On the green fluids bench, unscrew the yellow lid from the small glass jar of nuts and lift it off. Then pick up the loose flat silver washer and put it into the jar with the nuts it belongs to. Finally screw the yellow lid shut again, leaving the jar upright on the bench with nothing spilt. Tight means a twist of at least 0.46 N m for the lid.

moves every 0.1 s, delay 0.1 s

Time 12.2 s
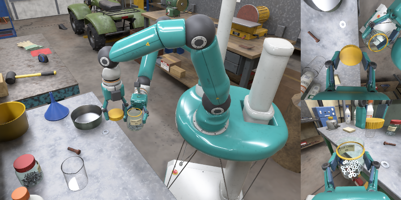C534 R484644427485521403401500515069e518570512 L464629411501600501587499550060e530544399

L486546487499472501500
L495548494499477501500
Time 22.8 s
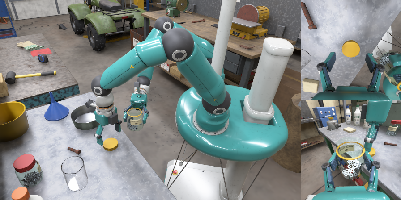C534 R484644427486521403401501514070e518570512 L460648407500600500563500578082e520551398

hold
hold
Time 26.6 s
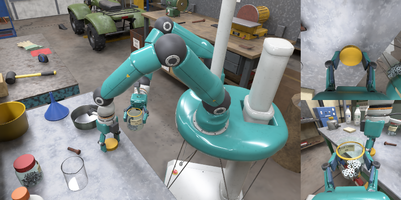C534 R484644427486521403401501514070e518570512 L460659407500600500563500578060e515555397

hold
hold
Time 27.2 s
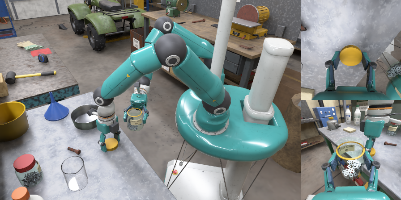C534 R484644427486521403401501514070e518570512 L460659407500600500563500578060e515555397

L500482500
L500463500
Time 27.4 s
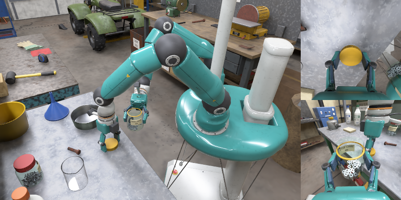C534 R484644427486521403401501514070e518570512 L460658407500600500563500578060e515555397

L502449501500501500500
L505445503
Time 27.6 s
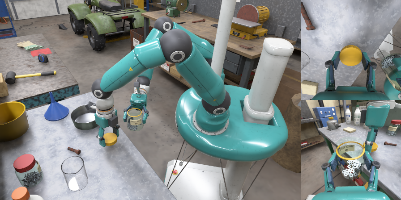C534 R484644427486521403401501514070e518570512 L460645407499600500563501577060e522550398

L510446509500501499500
L518451516500502499500
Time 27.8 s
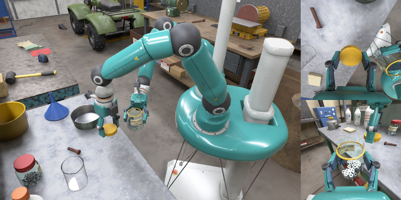C534 R484644427486521403401501514070e518570512 L462633409500600500564500577060e528546399

L528465525
L536480531500501500500
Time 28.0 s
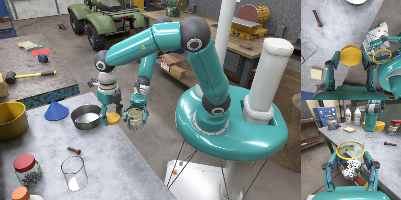C534 R484644427486521403401501514070e518570512 L468625414500600500565501576060e535542400

L537493532
L533501530501501499500
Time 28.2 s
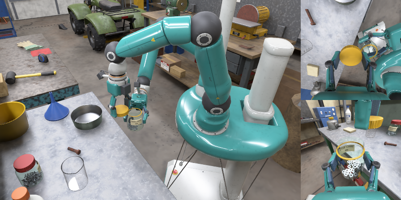C534 R485644427486521403401500514070e518570512 L476623421499600499565501576060e541540400

L526507523
L518509515
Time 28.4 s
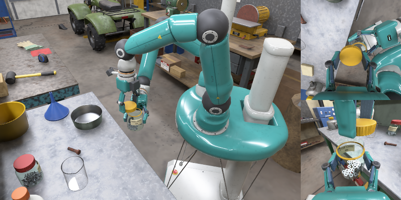C534 R484644427486521403401501514070e518570512 L482625427500600500566500575060e544539400

L509506508
L503502503
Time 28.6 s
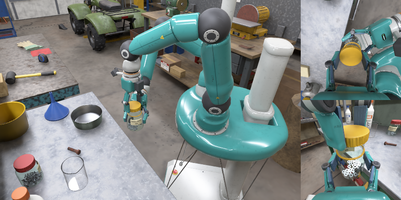C534 R484644427486521403401500514070e518570512 L484626429500600500566500575060e544539400

hold
hold
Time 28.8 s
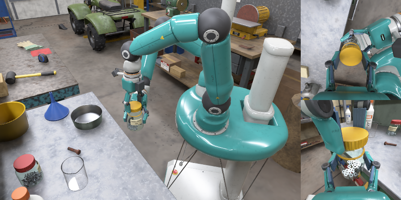C534 R484644427486521403401501514070e518570512 L484626429500600500566500575060e544539400

hold
hold
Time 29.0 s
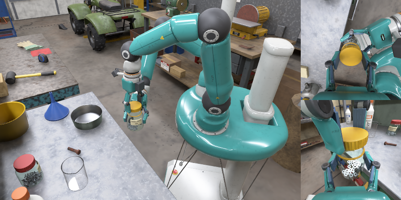C534 R484644427486521403401500514070e518570512 L484626429500600500566500575060e544539400

L501504500
L501510500
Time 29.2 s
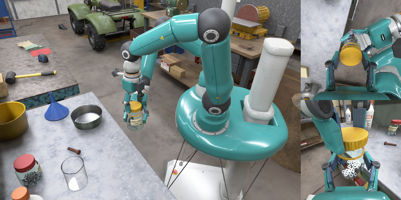C534 R484644427486521403401500514070e518570512 L484627429500600500566500575060e544539400

L500510499
R500496500 L500508500500502500500
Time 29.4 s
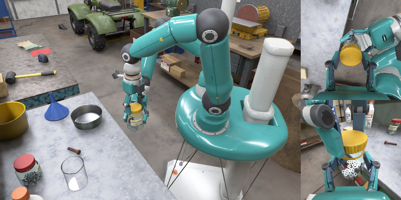C534 R485645427486522403401501514070e518570512 L485629429500600500566500575060e543539401

L501506500500512501500
R501493500498500501500 L501504500501525501500
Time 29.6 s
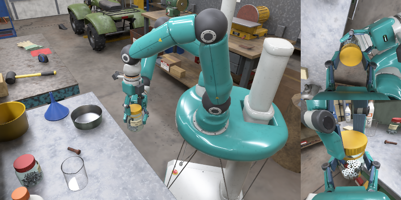C534 R484644427486521403401501514070e518570512 L484630429500600499571501570060e542539401

L501502500501538500500
R501497500 L500501499500547500500
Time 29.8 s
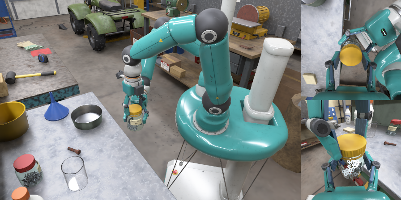C534 R484644427486521403401501515070e518570512 L485630429500600500588500548060e542539401

L500501500500552500500
L500501500499553500500
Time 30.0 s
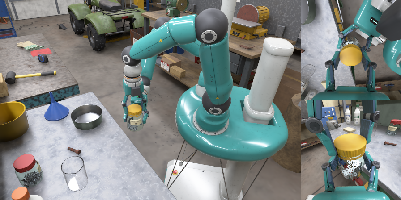C534 R484644427486521403401500515070e518570512 L484630429500600501599500511059e542539401

L501501500499553500500
L500502499500553500500
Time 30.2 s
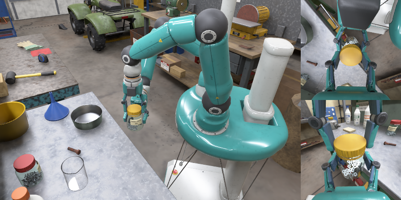C534 R484644427486520403401500515070e518570512 L484630429500600500598500481059e542539401

L500501499500553500500
L500501499500553501500
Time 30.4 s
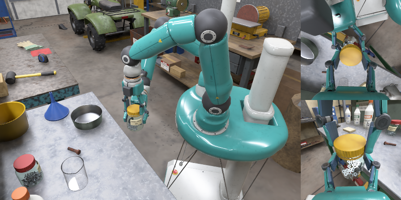C534 R484644427486521403401500515070e518570512 L484631429501600500577500436059e542539401

L500501500500553501500
L500501500500553501500
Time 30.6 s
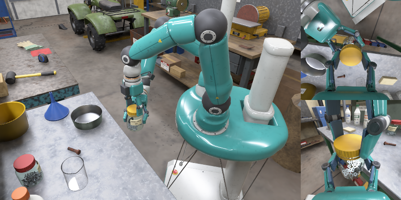C534 R484644427486521403401500515070e518570512 L484631429501600500555500416059e542539401

L500501500500554501500
L500501500500554501500
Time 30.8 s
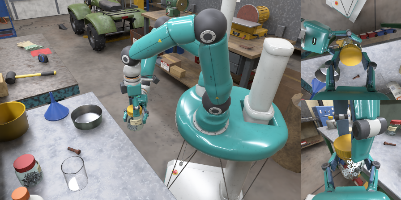C534 R484644427486521403401500515070e518570512 L484631429501600500508500400059e542539401

L500500500500553501500
L500500500501553501500
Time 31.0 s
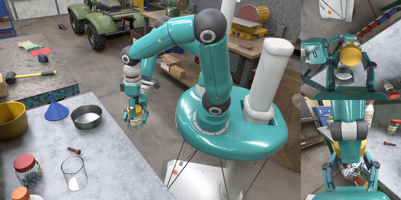C534 R484644427486521403401500515070e518570512 L484631429501600499468499405059e542539401

L500501500501553501500
L501501500501553501500
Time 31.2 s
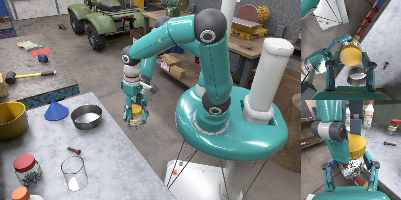C534 R484644427486522403401500515070e518570512 L484631429500600500434500425059e542539401

L500500500501553500500
L500500500500553500500
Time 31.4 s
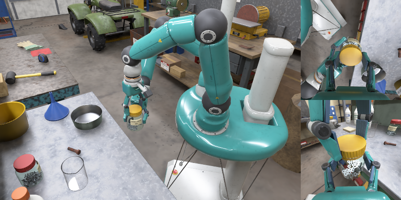C534 R484644427486522403401500515070e518570512 L484631429500600500410500457059e542539401

L500500500501553500500
L500500499501553500500
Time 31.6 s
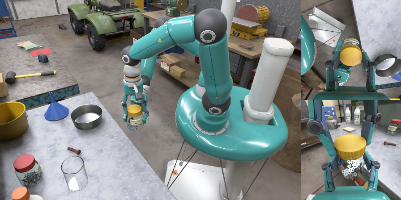C534 R484644427486521403401501515070e518570512 L484631429500600500400500496059e542539401

L501500499501553500500
L501500500500551501500
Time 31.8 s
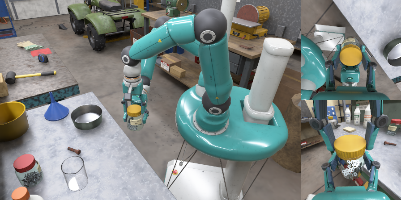C534 R484644427486522403401501515070e518570512 L484631429500600500406500535059e542539401

L500500500500541501500
L500500500500529500500
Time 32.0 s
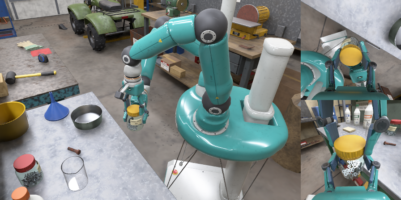C534 R484644427484521404401500516070e518570512 L484631429500600499421500562059e542539401

L501500499501516500500
hold
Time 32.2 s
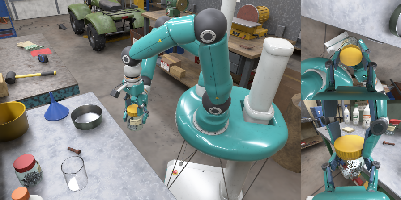C534 R484644427483521404401500517070e518569512 L484631429500600500429500570059e542539401

L501499500500504500500
R501498500
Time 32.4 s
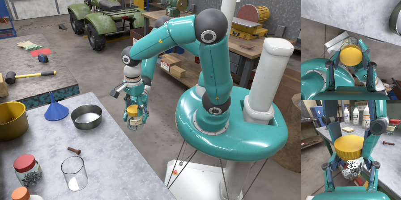C534 R484644427483521404401500517070e518569512 L484631429500600500429500570059e542539401

L500500500
hold
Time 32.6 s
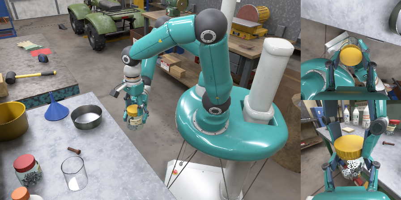C534 R484644427483521404401500517070e518570512 L484631429500600500429500570059e542539401

R501499499500497500520
R502498500
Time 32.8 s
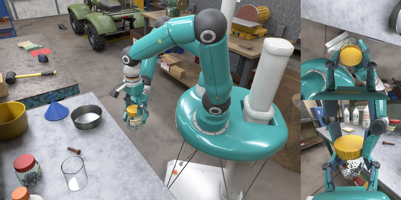C534 R484644427484521404401500517070e518570512 L484631429500600500429500571059e542539401

hold
hold
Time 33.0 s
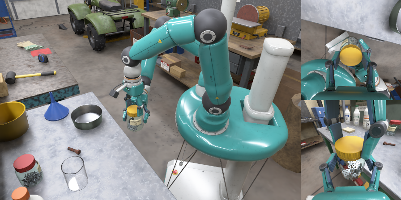C534 R484643427485521403401500515088e518570512 L484631429500600500431500573059e542539401

hold
hold
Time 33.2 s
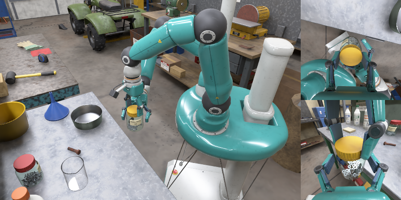C534 R484643427486521403401500515090e518570512 L484631429500600500431500573059e542539401

L501498499
R502497512 L502498485500498500500
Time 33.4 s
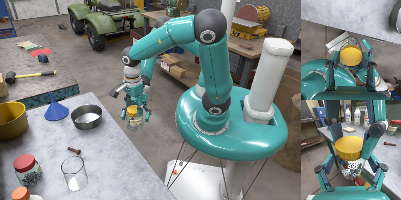C534 R484643427486521403401500514090e518570512 L484631429500600500431500572059e542539401

R504494526500500500505 L504498468500496501500
R505491533 L507496460503490506500
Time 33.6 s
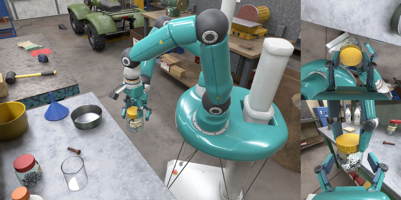C534 R485643433486521403401500515090e518568517 L485632422500600500429499570059e545539399

R506491534500500500506 L509494459506484513500
R506492531 L511494462507483517500
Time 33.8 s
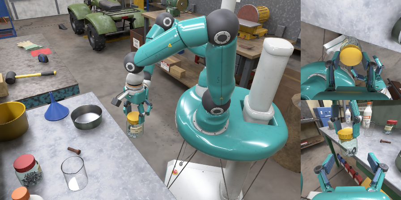C534 R486641441486521403401500515096e520566523 L487631413490599505422489561059e554538396

R505493525 L512495467507484519500
R502495515 L511496467506482519500
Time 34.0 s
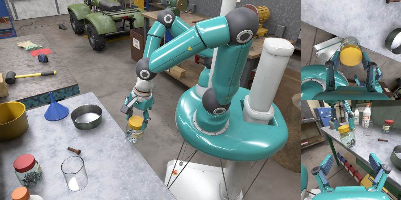C534 R487639446486521403401500515096e522565528 L489630405474596509417473550059e566537396

L510496464504480517500
L508497457501476509500
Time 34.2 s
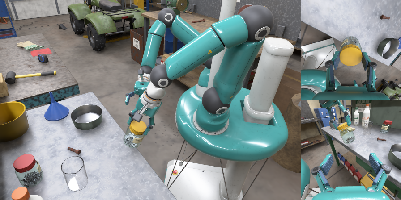C534 R487639448486521403401500515096e522564529 L491630399463593508416463539059e570537398

L506498450499471499500
L500499455500474489500
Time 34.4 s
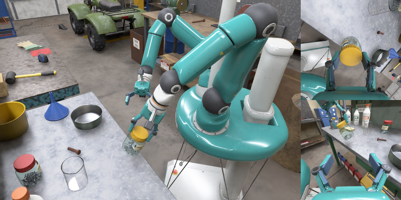C534 R488639448486521403401500515096e522564529 L493630386459591498410460516059e574536402

L496500465502480482500
L494501469504484479500
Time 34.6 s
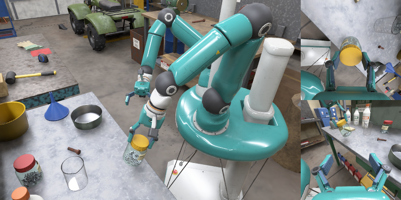C534 R487639448486521403401500515096e522564529 L492630378472596495404472501059e567536399

L494501469506485479500
L496502464505487484500
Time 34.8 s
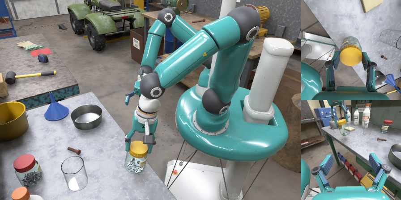C534 R487639448486521403401500515096e522564529 L490630371489599497401489489059e557538395

L499505459503491489500
L501511466502495494500
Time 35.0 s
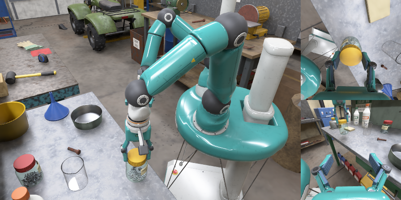C534 R487639448486521403401500515096e522564529 L490632362498600500402498481059e549541390

R501499500 L502518477
L501516489
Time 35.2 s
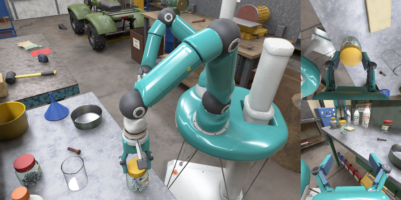C534 R487639448486521403401500515096e522564529 L490636357500600501402500479059e546543387

L500509497499501500517
L500502501
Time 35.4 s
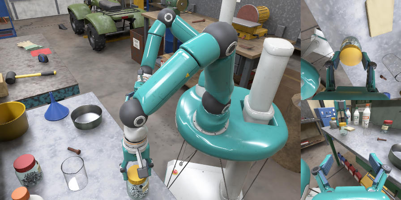C534 R487639448486521403401500515096e522565529 L490638356500600500402500480059e545544387

hold
hold
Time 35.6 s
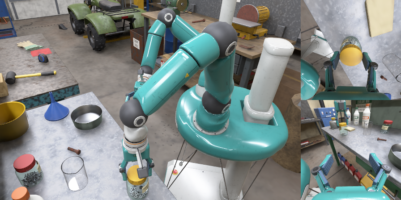C534 R487639448486521403401500515096e522565529 L490639356500600500402500480074e545544387

hold
hold
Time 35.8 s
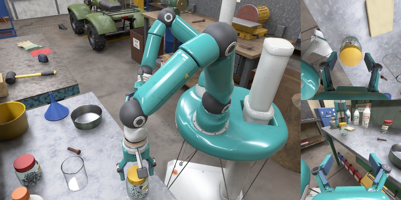C534 R487639448486521403401500515096e522565529 L490639356500600500402500480076e545544387

hold
hold
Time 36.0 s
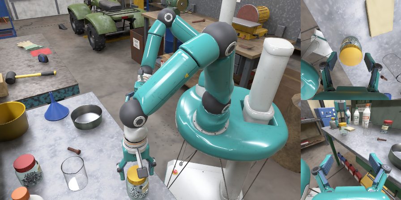C534 R487639448486521403401500515096e522565529 L490639356500600500402500480076e545544387

hold
L501486500
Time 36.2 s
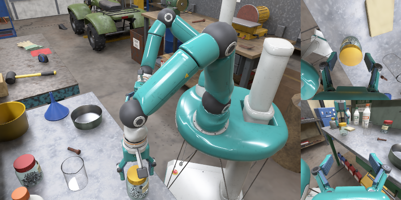C534 R487639448486521403401500515096e522565529 L490639356500600500402500480077e545544387

L501473500500500500508
L502468501496500504500
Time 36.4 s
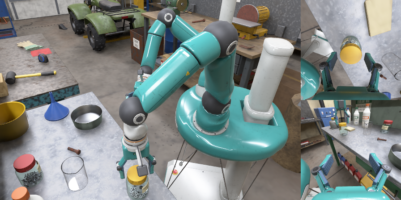C534 R487639448486521403401500515096e522565529 L490633356500600500402500480076e547543388

L503470503492500509515
L505473504491500510500
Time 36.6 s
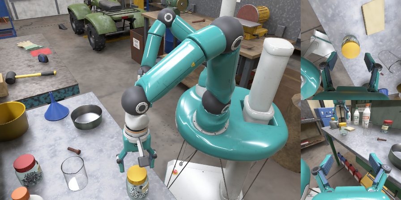C534 R487639448486521403401500514096e522565529 L491627356493600493402492481082e553540392

L506477505492500509514
L505481505494500507500
